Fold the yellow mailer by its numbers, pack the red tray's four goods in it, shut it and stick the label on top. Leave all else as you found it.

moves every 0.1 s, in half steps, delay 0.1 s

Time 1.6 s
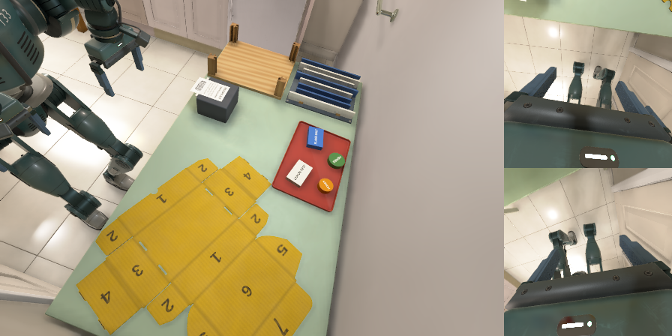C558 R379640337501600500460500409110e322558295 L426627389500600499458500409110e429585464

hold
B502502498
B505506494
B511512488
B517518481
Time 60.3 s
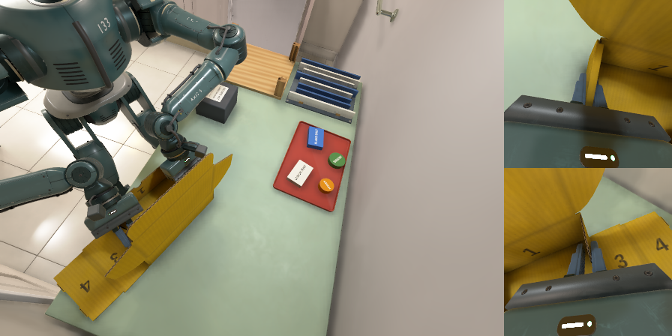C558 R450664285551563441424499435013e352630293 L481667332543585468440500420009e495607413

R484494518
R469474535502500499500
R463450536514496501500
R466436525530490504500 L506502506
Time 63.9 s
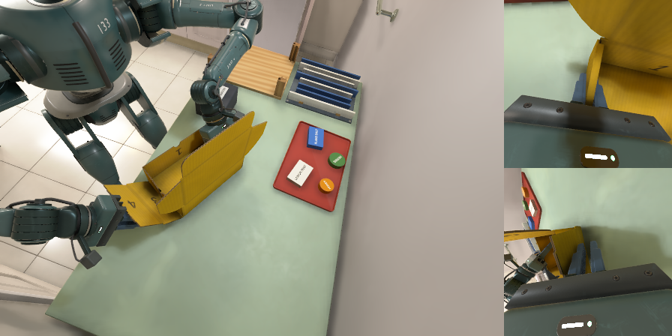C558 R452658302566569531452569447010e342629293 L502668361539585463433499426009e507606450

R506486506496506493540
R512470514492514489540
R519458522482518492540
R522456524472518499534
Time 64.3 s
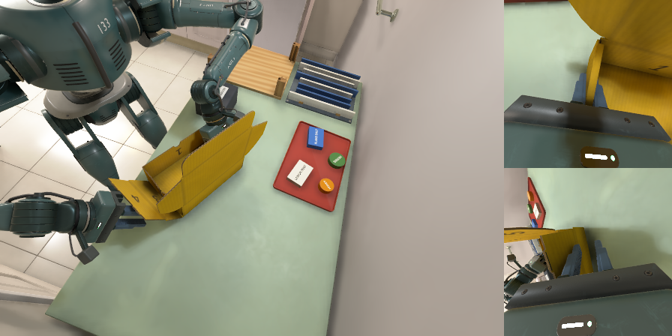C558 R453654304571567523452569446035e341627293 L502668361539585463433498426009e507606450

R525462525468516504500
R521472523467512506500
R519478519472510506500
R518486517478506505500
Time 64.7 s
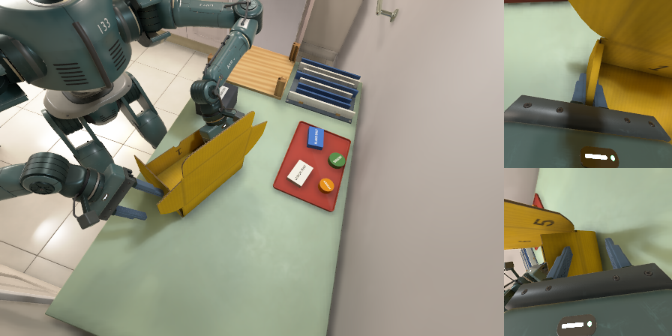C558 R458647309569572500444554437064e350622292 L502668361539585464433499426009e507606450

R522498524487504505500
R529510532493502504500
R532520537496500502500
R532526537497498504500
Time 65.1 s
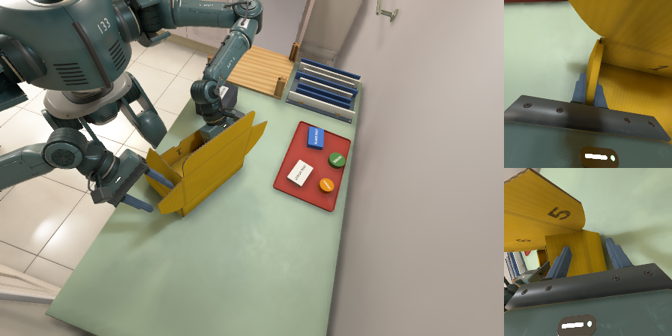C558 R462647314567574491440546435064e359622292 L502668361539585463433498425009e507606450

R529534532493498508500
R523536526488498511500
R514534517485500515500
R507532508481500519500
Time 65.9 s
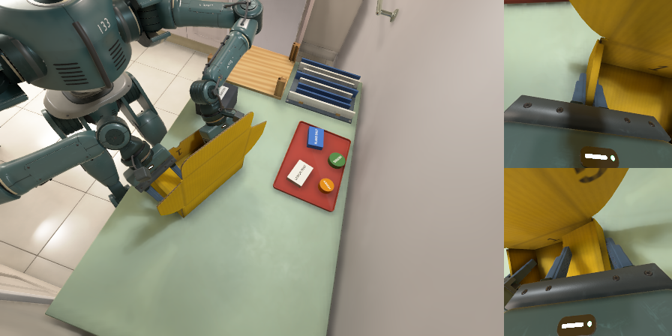C558 R468658320551582474434519427064e377620296 L502668361540585464433500425009e506606450

hold
R497514495492500507471
R494524489483500514500
R491530487478500519500
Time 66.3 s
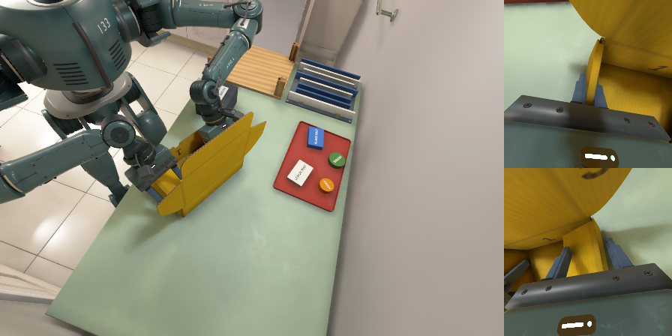C558 R467659320548583471433513426055e379620297 L502668361540584464433500426009e506606450

R491528487479500520500
R492526489481500519500
R494526489482498517500
R496520493488498511500
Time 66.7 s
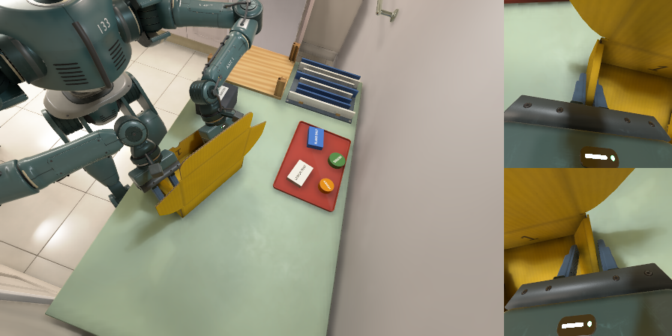C558 R465664318537583459433493426035e384619299 L501668361540584464433500426009e506606449

R497512495494500506500
hold
hold
R495510496500502504464
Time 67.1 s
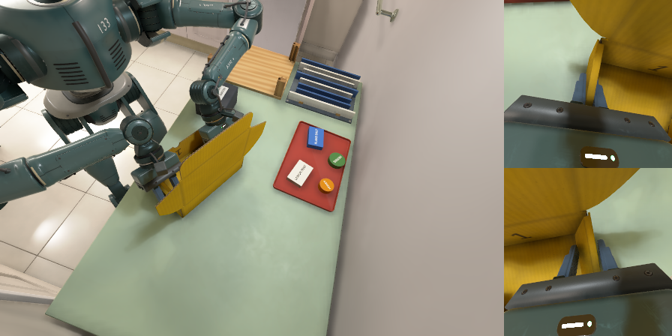C558 R465665317535582456434488426036e385618299 L501668361540584464433499426009e506606450

R493510492
R493510490
R492510489499500503500
hold
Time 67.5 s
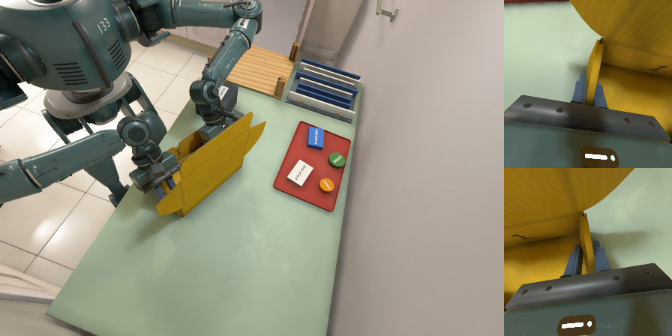C558 R464665316538583458434492425011e382619298 L502668361540584464433500426009e506606450

hold
R498512496
hold
hold
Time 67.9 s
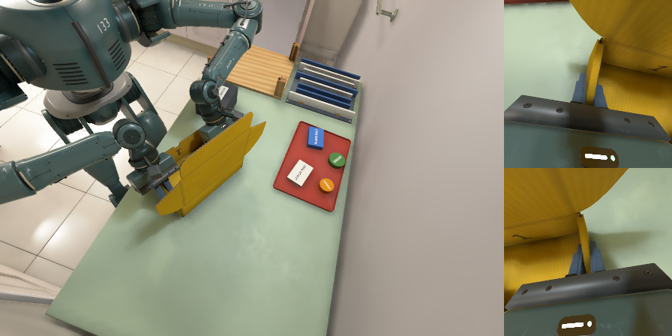C558 R464665316539583460435494424009e381619297 L502668361540584464433500426009e506606450

R498520496491504512508 L502510499499500498531
R498526496
R497534495
R498542496495502507508 L500502500
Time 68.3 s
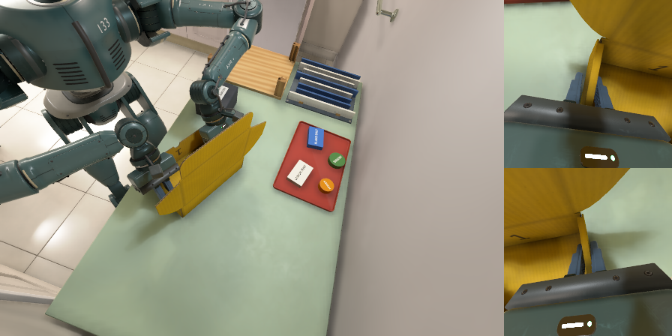C558 R464665316537583458434492425012e382619298 L502668361540584464433500426031e507606450

R495550496495502507500 L489466508e498478508
R495552496496502509508 L484430516e495458521
R495552496 L488438511
R498540496498502508508
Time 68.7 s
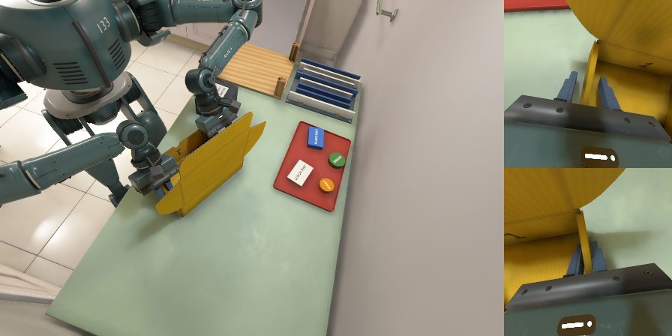C558 R464667316537582456434490425014e383620298 L499658364541584463433500426040e506601452

hold
hold
R498536496499500507500
hold
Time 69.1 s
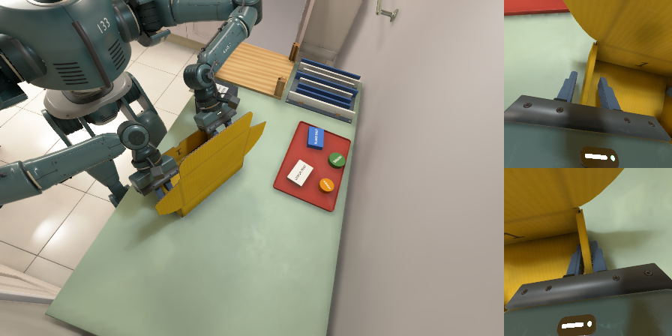C558 R464668316537582457434490426014e383620298 L499657364541584463433500426040e506601452

R498534496
L505504497
hold
hold
hold
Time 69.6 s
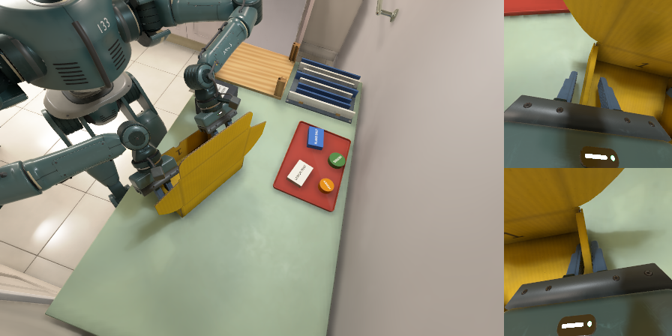C558 R464668316536583457434490425014e383620298 L499658364541584463433500426040e506601452

R497534495498502505522
hold
R497532495
R499524494
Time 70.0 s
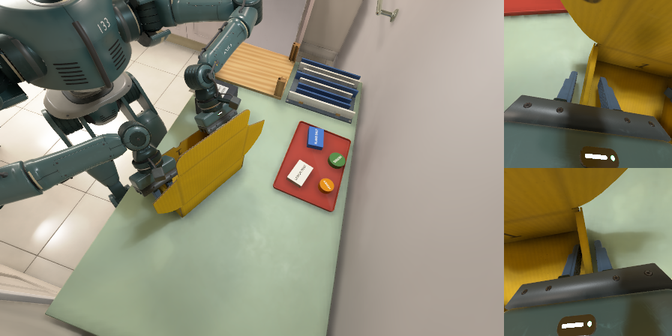C558 R463669316534584457434489426034e383620298 L499658364541584463433500426040e506601452

R496502497
R494474501
R493448504
R492436507
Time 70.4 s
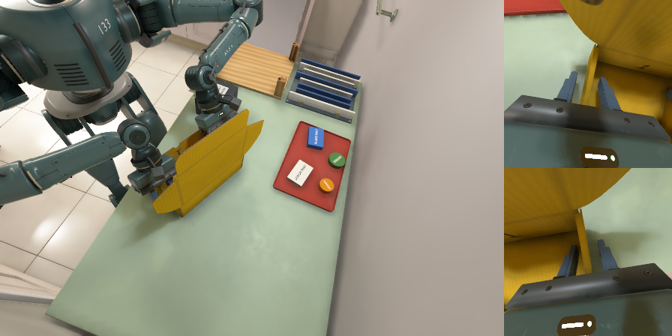C558 R462663316533584457434488426036e383617298 L499658363540584464433500426040e506601452

R496460505
hold
hold
hold
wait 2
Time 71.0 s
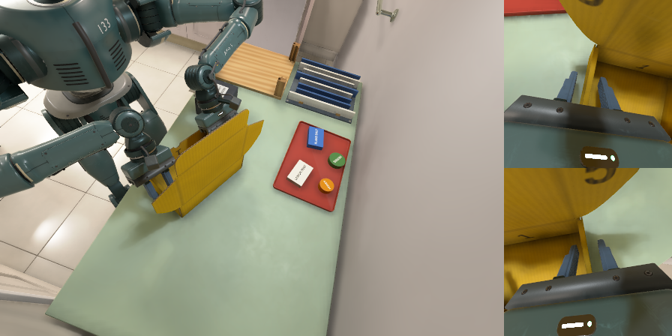C558 R462658317534583456434488426036e383614298 L499658364540584464433500426040e506601452

L496500502
hold
hold
hold
R494468506 L487454523500500500540
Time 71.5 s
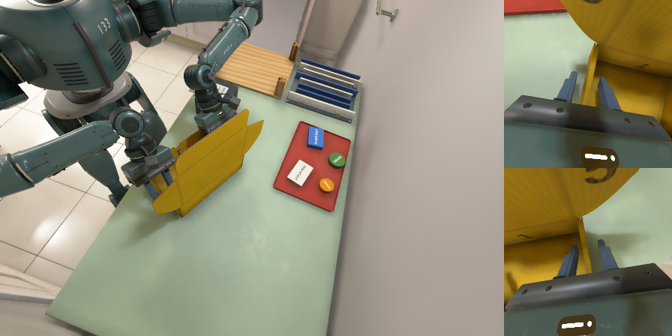C558 R462658317534583456434488426036e383614298 L499658364540584464433500426040e506601452

R486432512 L481414549500500500540
R481412515504504498500 L508422578500500500540
R481414510510508497500 L547458595501500502540
R478420498523518492500 L576486602503496505532e476520627
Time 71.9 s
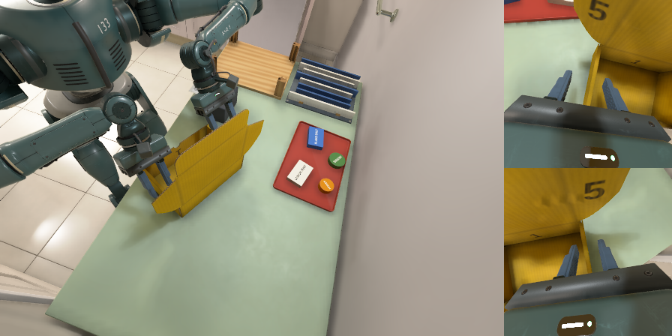C558 R459645319534584457433490427036e381607298 L499645375541584464433500426067e504598469

R469426485536528487500 L586496596507494508500
R457440462544534485500 L602500574509494509500
R453452446546534484500 L617504548507494510500
R452462437546534484500 L625504512507494510500
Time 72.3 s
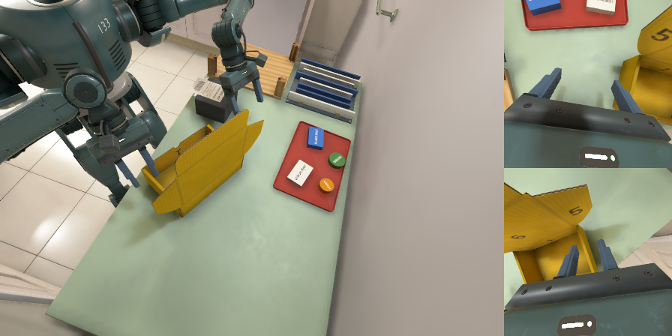C558 R451630315536590473420515442036e369606294 L519643393537587468436499424094e499603485

R454468441542530484500 L624504481507494510500
R470482462527520490500 L617504452509494509500e528480410
R490494485511508496500 L610506431509494509500e528478384
L592504418507494508500e522482372
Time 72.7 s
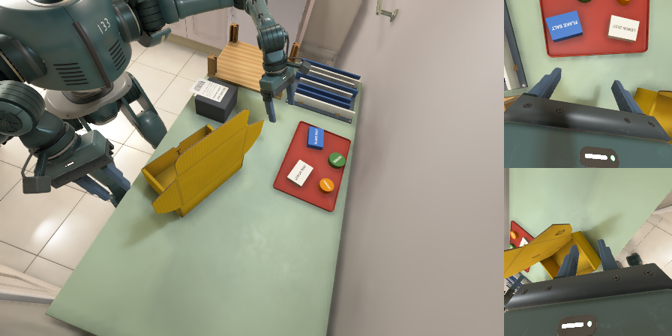C558 R443624305541591489414534463036e358608292 L544644388532591475439499421094e504600470

L579506411506494506500
L558506409506496506500
L536508407506496506500
L520510407505496504500
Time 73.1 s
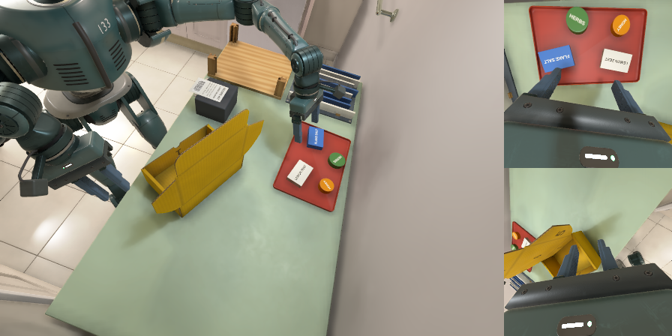C558 R444624305541591489414534463036e358608292 L560645371527594480442499419094e505600442

L503534417504496503500
L489562429504498503500
L487560450
L491536471
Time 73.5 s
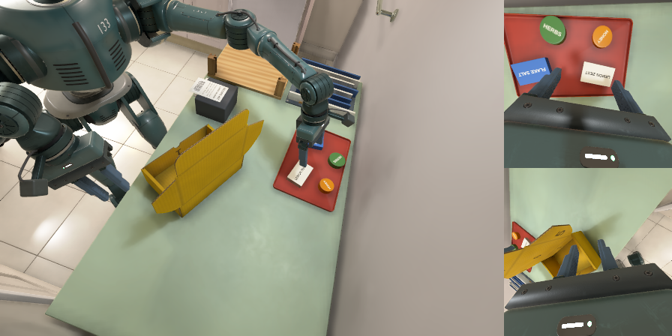C558 R444625305541591489414534463036e358608292 L560654355524596483444500417094e500606423

L496512489
hold
hold
hold
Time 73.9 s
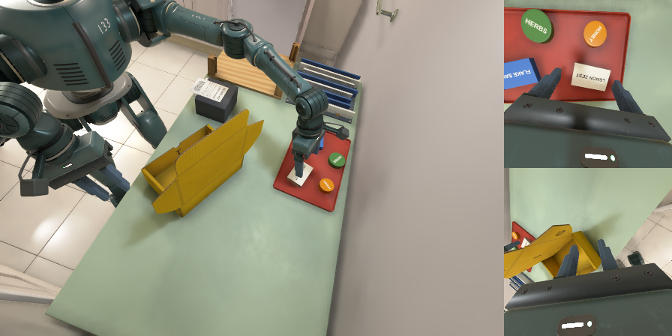C558 R444624305541591489414534463036e358608292 L559657353524596483444500417094e500607421

hold
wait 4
L495528496500498500500
L489556492
L489568492e503526501
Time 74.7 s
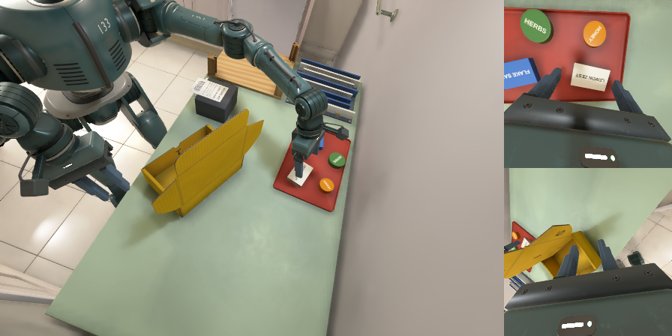C558 R444624305541591489414534463036e358608292 L558660352525595483444500417094e500609422

L494552497e502518499
Re498496501 L497528499e502510499
L499510498
hold
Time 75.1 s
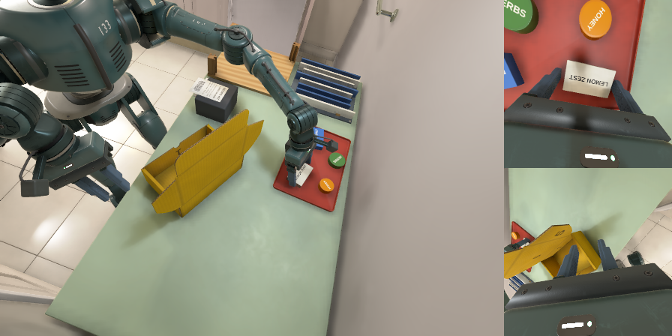C558 R444624305541591489414534463036e358607292 L557669351524596483444500417094e500612422

hold
L500500500500500500497
L500498500500500500496
hold
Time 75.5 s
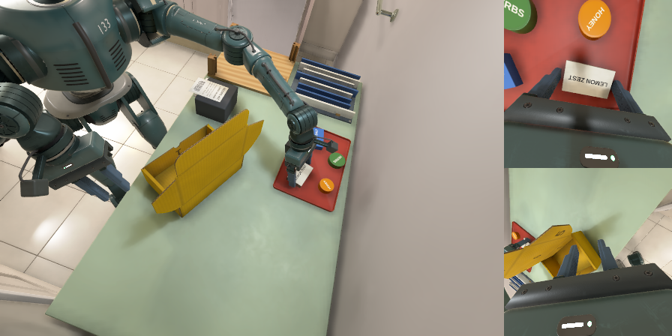C558 R444625305541591489414534463036e358608292 L557669351524596483444500417091e500612422

L500500500500500500497
hold
L501500502500500500497
hold
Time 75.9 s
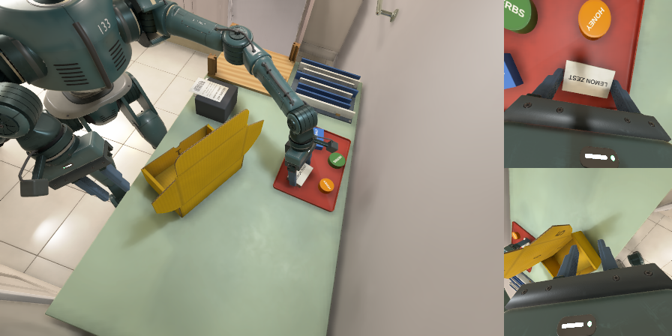C558 R444625305541591489414534463036e358608292 L557669351525595483444500417084e500612422

L500500500500500500497
hold
hold
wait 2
L509448509
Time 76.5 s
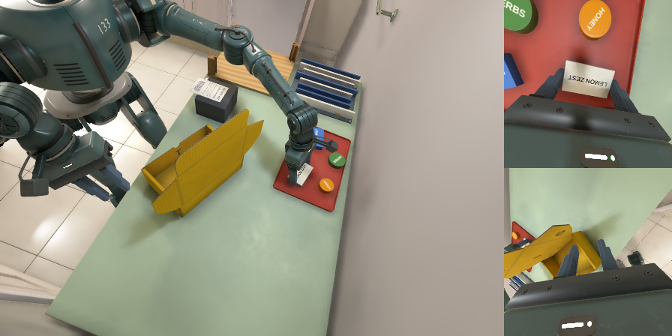C558 R444625305541591489414534463036e358608292 L557669351525595483444500417083e500612422

L516396521
L523376547500502500500
R498500501 L521406568501504502500
L505444584500504500500e525460596
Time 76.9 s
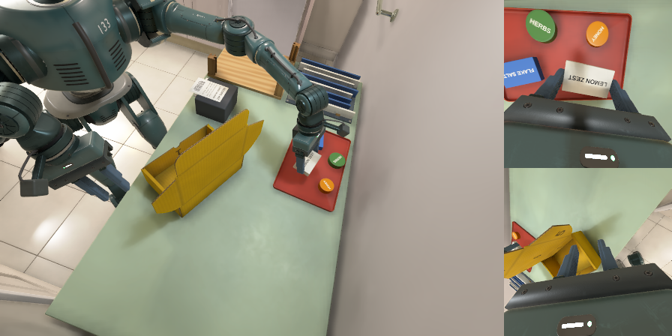C558 R444625305541591489414534463036e358608292 L561650358524595483444500417083e502603428

R500500500 L480476588500504500500
L456492595500504500500
L437496593501504502500
L417496591501504502500
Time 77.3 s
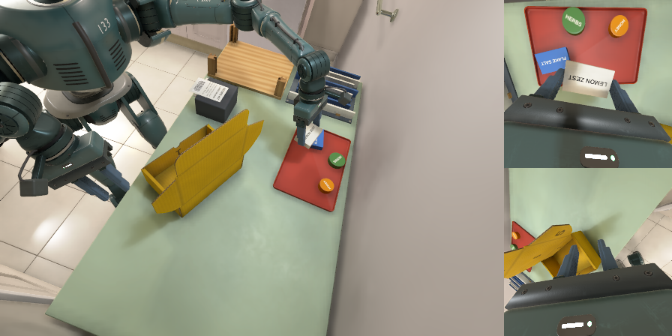C558 R444625305541591489414534463036e357608292 L555645377524595482441500419083e505599455

L401496581500504500500e485502620
L387496568500504500500e479502605
L376498544501504502500e481502574
L372498515501504502500
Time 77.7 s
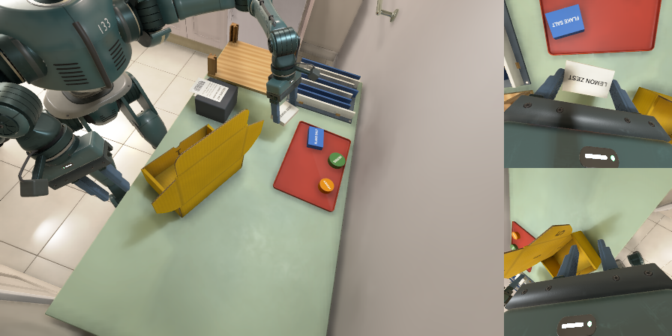C558 R444625305541591489414534463036e357608292 L534644393524595481439500421083e502600477

L374498482501504502500
L380498451501506502500
L390500423e514470422
L401502406501504502500e513464398
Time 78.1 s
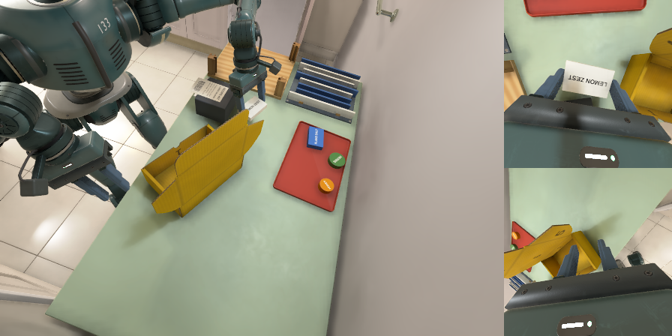C558 R444625305541591489414534463036e357608292 L509643388523595481436500423083e503597470

L407500400500504500500e506466385
L406500398498506501500e499474380
L408500402e488474381
L407500400498504501500
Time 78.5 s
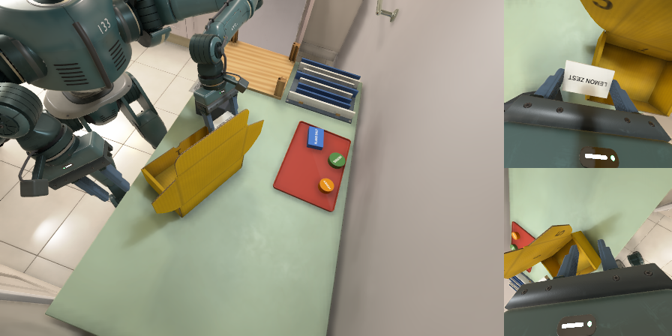C558 R444624305541591489414534463036e357607292 L489643368522595480434500425083e503590446

L409500404
L410510405
L421540418e462508396
L443574437e470524419
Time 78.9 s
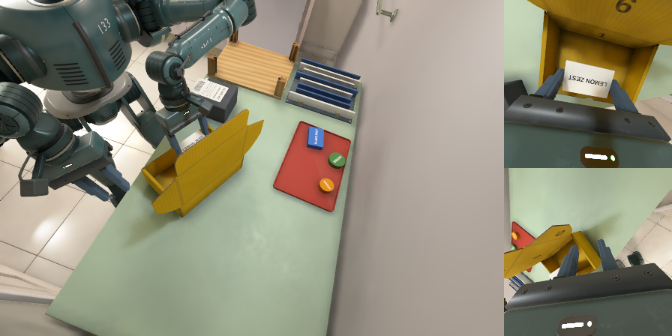C558 R444625305541591489414534463036e357608292 L470645348522596480433500426083e495589421

L471608468e487546448
L493612490e502554474
L501586502
L503546501
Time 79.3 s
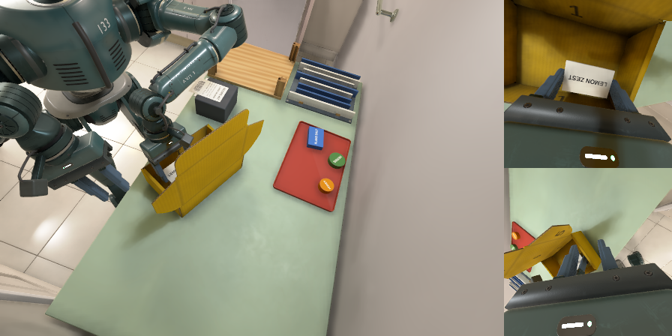C558 R444625305541591489414534463036e357608292 L464666342522596480433500426083e494598413

L503518501500500500500
hold
hold
hold
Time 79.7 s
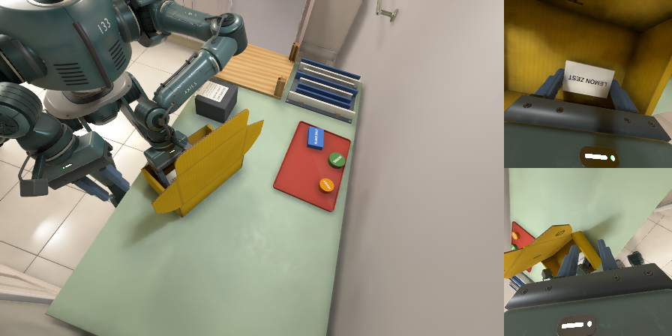C558 R444625305541591489414534463036e357608292 L465670342522596480433500426083e494599413

L500500500500500500508
hold
hold
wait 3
L500444500
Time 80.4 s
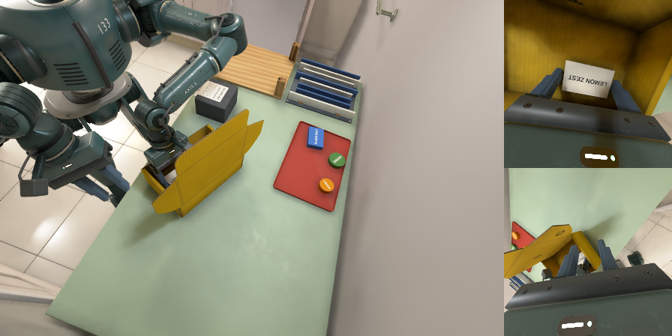C558 R444625305541591489414534463036e357608292 L465670342522596480433500426091e494600413

L505388504
L521368523e504432545
L542394548500502500500
L569434572502508499500
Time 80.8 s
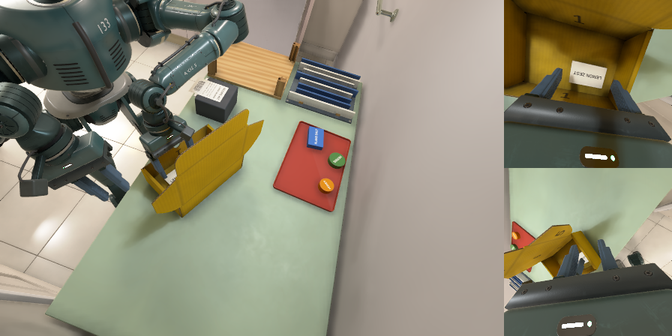C558 R444625305541591489414534463036e357608292 L468649345522595480433500426091e495588422

L586476592504516498500
L595498599504526500500
L597502602505532497500e529526637
L595502603505534497500e514526636
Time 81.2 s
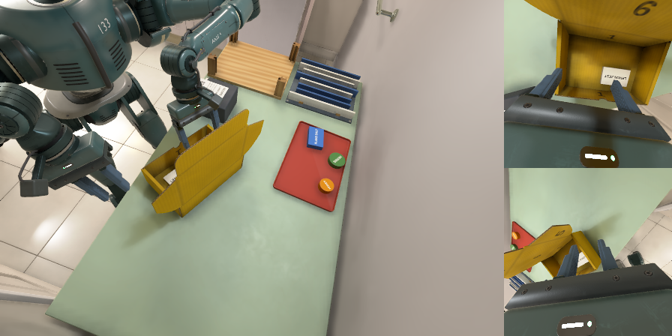C558 R444625305541591489414534463036e357608292 L485643364520596478423501436091e504592449

L594500602505534497500e502530629
L597502602507536496500e492536620
L600502596507536496500e485534606
L608502578505536497500e485530577
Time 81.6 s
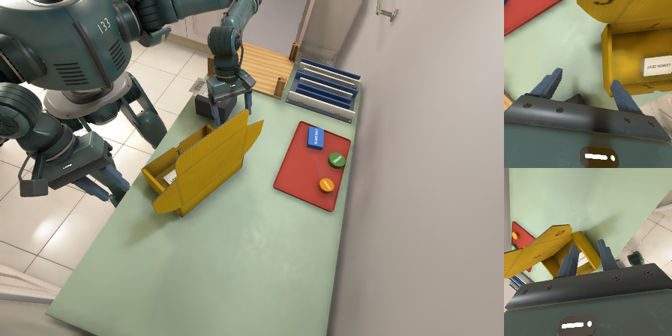C558 R444625305541591489414534463036e357608292 L505644385517596477410506458091e503599474

L622504557505536497500e490522544
L631506524507536496500
L636508499506536494500
L636508483504536495500
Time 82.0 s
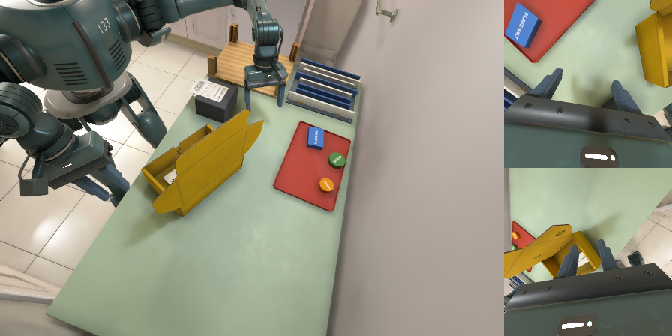C558 R444625305541591489414534463036e357608292 L531644394512596477402508482091e503602476

L635508481504534495500
L616506483504530495500
L600504482503526496500
L589508484503524496500
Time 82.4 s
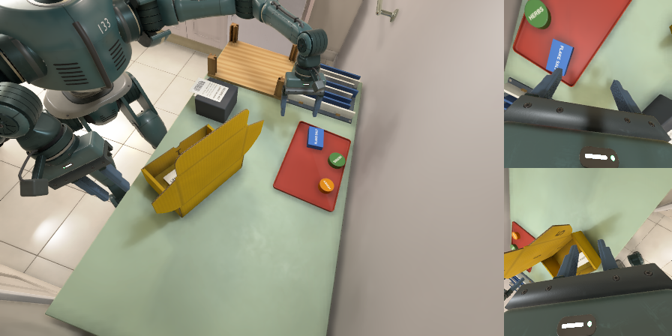C558 R444625305541591489414534463036e357608292 L557646391509597477401511505091e506603460

L575532491503518496500
L560556502503512496500
L539552504501506497500
L521530500
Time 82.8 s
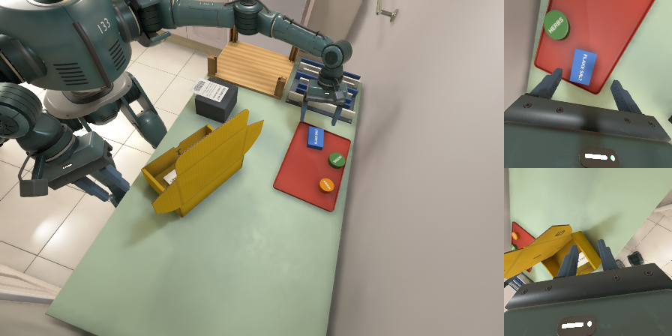C558 R444625305541591489414534463036e357608292 L572654391508597478402512517091e506607445

L507510496
hold
hold
L500500500
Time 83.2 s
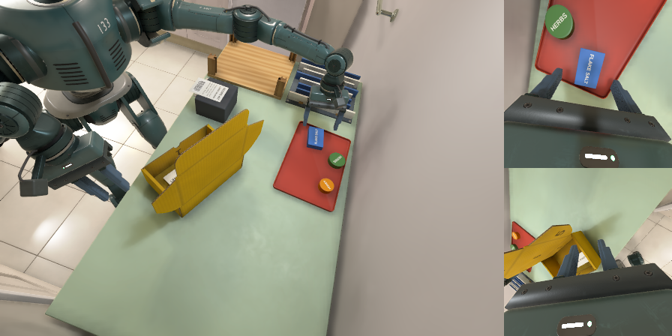C558 R444625305541591489414534463036e357608292 L574656391508597477402512517091e506608444

L500502500500500500474
L502526492
L504552482
L504562482500498500500
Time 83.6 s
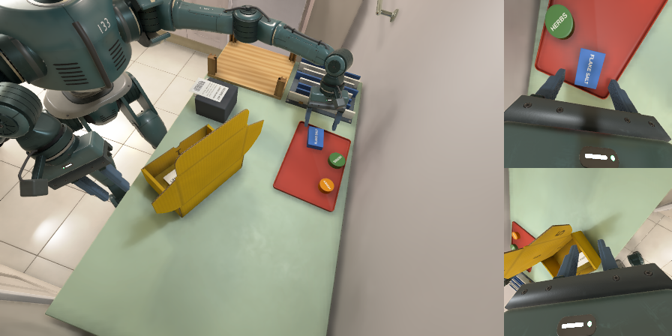C558 R444624305541591489414534463036e357608292 L574659390508597477402512517072e506611441

L503552489
Re500502500 L501530497e500508496
hold
L500500500
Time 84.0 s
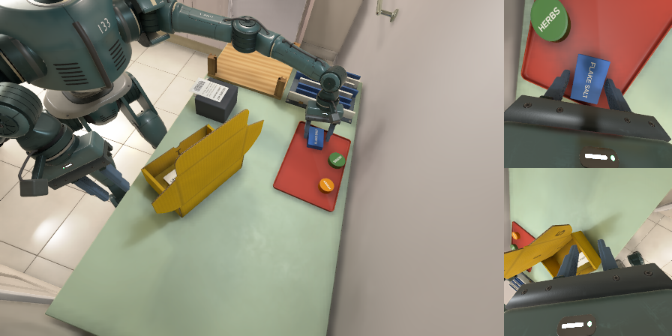C558 R444625305541591489414534463036e358608292 L574668388508597477402512516065e506613440

hold
L500500500500500500497
L500500500500500500496
hold
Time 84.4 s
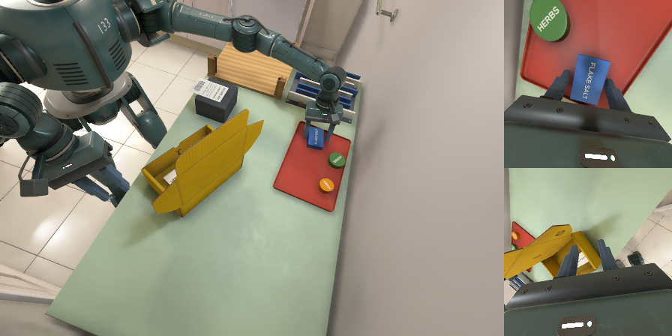C558 R444625305541591489414534463036e358608292 L574668388508597477402512516061e506613440

L500500500500500500497
hold
L500500500500500500497
hold
